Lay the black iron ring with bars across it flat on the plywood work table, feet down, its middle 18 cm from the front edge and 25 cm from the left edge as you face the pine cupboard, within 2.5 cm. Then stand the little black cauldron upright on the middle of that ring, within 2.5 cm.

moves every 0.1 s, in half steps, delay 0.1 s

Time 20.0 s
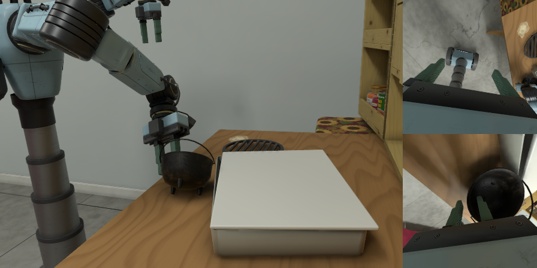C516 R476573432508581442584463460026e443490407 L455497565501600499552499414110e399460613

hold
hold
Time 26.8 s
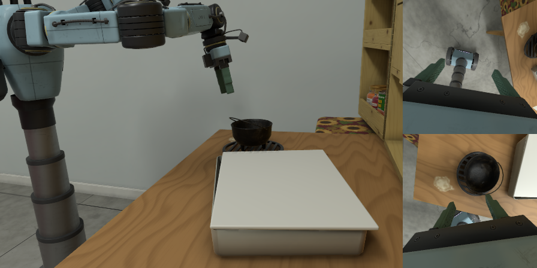C516 R516537496519598491516488402070e468489437 L455497565501600499552499414110e399460613

hold
hold
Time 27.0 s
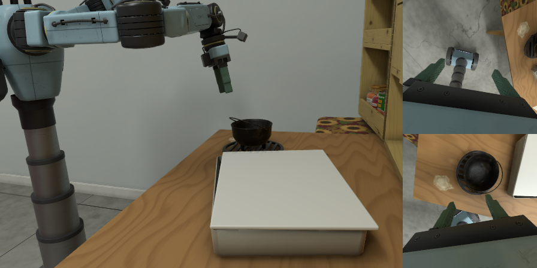C516 R515537496519598491516488402070e467489437 L455497565501600499552499414110e399460613

hold
hold
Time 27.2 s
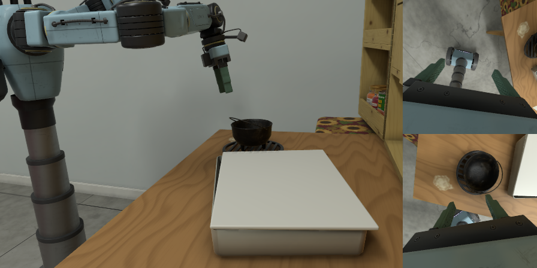C516 R515537496519598491516488402070e467489437 L455497565501600499552499414110e399460613

hold
hold
